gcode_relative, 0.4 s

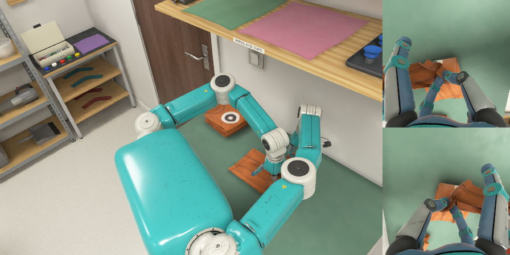R 536 28 938, -10 3 -99, -97 20 10, 0, tips 0 -1 122, 76 0 122, 0 12 122, -75 0 122. L 400 -15 935, 7 0 -100, -70 -71 -5, 0, tips 0 0 121, 76 0 122, 0 -12 122, -83 0 119. Base. Camera -65 -573 1895, 22 70 -68, 90 -42 -14

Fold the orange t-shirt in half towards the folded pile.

T1 G91 G1 X0.6 Y-19.3 Z0.2 A0.0 B0.1 C-2.4 S0.0
T2 G91 G1 X-1.1 Y-13.3 Z-0.1 A0.0 B-0.2 C-2.4 S0.0
M100 (base) 0.4 -3.4 3.2
